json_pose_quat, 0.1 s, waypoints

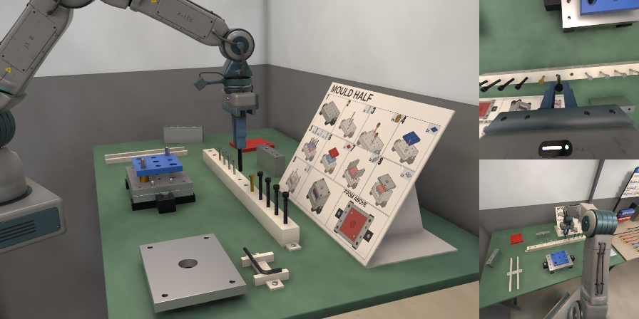R 518 -338 993, 1 0 -100, 42 91 0, 16. Base. Camera -189 -1102 1263, 65 70 -29, 73 -68 -3
{"arm": {"position": [0.518, -0.338, 0.993], "rotation": [0.003, 0.214, 0.977, -0.002], "gripper": 0.016}, "base": [0.000, 0.000, 0.000]}

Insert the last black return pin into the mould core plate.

{"arm": {"position": [0.467, -0.276, 1.033], "rotation": [0.004, 0.215, 0.977, 0.001], "gripper": 0.000}}
